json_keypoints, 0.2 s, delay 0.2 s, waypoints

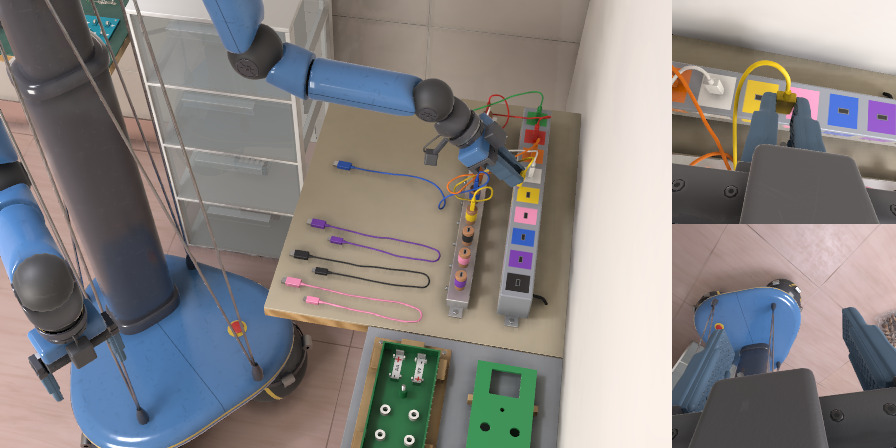R 441 -261 221, 0 0 -100, 0 -100 0, 94. L 518 556 138, 55 45 -70, 63 -77 0, 15. Base. Camera 1222 -356 1387, -51 37 -78, 62 79 -3
{"right": {"points": [440.7, -261.5, 341.3, 441.2, -204.5, 221.3, 441.1, -318.5, 221.3]}, "left": {"points": [452.0, 501.3, 222.4, 529.4, 542.0, 138.4, 507.4, 569.0, 138.4]}, "base": [0.0, 0.0, 0.000]}

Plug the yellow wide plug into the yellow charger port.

{"right": {"points": [440.6, -261.4, 341.4, 441.1, -204.5, 221.4, 441.1, -318.5, 221.4]}, "left": {"points": [443.6, 520.6, 173.2, 525.6, 576.0, 104.7, 512.8, 591.4, 104.7]}, "base": [0.2, 0.3, 0.000]}
